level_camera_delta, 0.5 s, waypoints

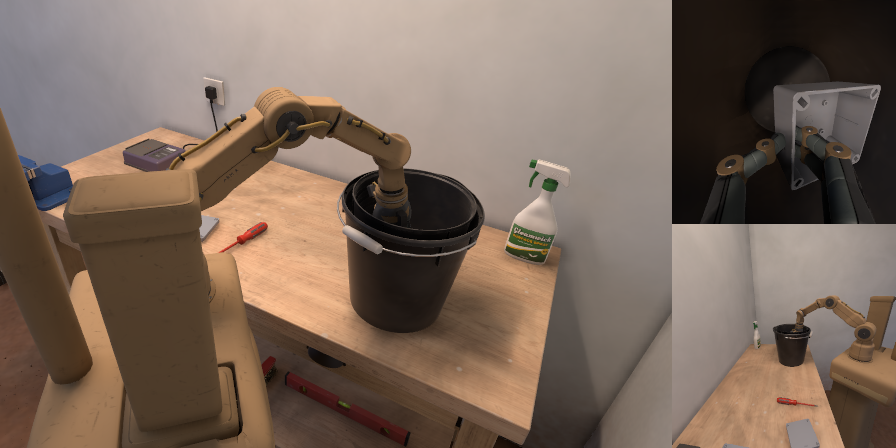R 147 545 735, 14 99 7, 89 -16 43, 0, tips 0 -5 119, 10 7 121, -10 6 121. Camera 703, 3 55 83, 100 -6 0

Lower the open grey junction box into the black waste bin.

R500589500494500511500t500521487i500481490m500480488
